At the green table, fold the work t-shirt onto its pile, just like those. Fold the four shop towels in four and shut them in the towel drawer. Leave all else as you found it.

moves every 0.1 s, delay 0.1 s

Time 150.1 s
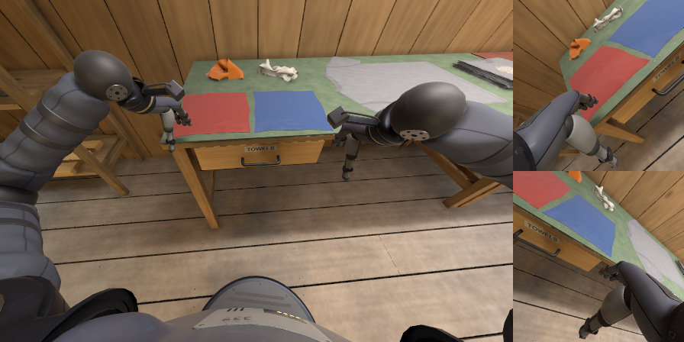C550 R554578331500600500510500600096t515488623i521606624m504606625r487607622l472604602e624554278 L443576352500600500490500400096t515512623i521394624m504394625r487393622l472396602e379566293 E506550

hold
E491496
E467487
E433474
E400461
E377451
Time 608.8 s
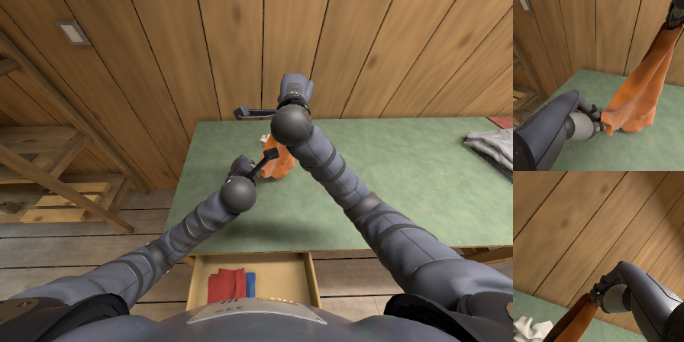C552 R521564368513572568514431571000t515542624i522551626m503549624r488547622l473549609e568601302 L500607338548579539559504420000t515458625i522449626m508450627r488453621l473451609e433622276 E500552

hold
hold
hold
hold
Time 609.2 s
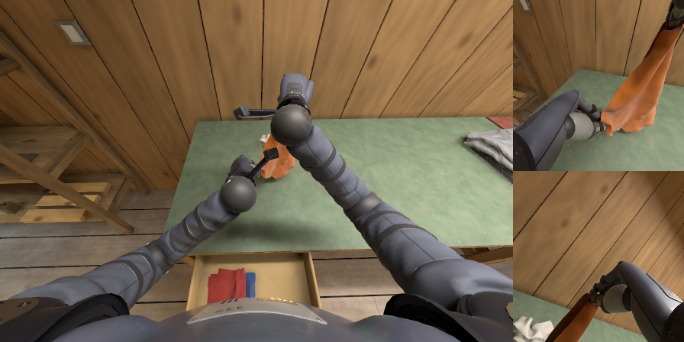C552 R521564368513572568515431571000t515542624i522551626m503549624r488547622l473549609e568601302 L500607338548579539559504420000t515458625i522449626m508450627r488453621l473451609e433622276 E500552

hold
hold
hold
hold
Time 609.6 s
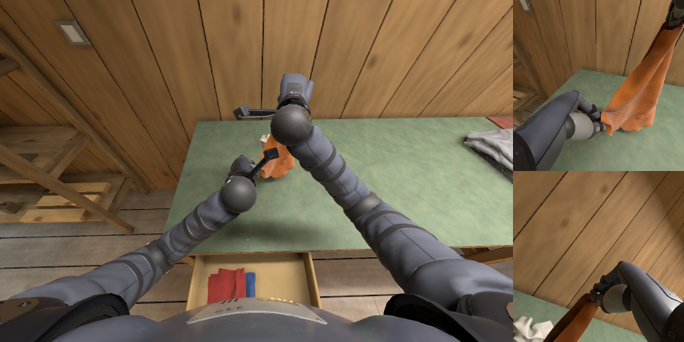C552 R521564368513572568514431571000t515542624i522551626m503549624r488547622l473549609e568601302 L500607338548579539559504420000t515458625i522449626m508450627r488453621l473451609e433622276 E500552

hold
hold
hold
hold
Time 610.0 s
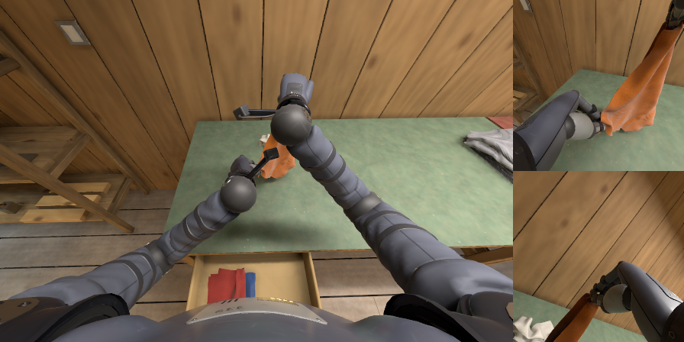C552 R521564368513572568515431571000t515542624i522551626m503549624r488547622l473549609e568601302 L500607338548579539559504420000t515458625i522449626m508450627r488453621l473451609e433622276 E500552

hold
hold
hold
hold
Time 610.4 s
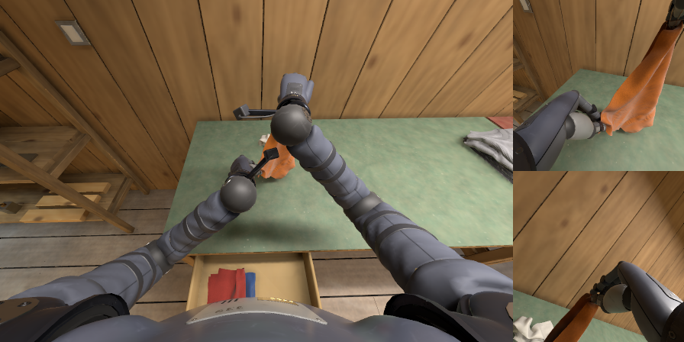C552 R521564368513572568515431571000t515542624i522551626m503549624r488547622l473549609e568601302 L500607338548579539559504420000t515458625i522449626m508450627r488453621l473451609e433622276 E500552

hold
hold
hold
hold
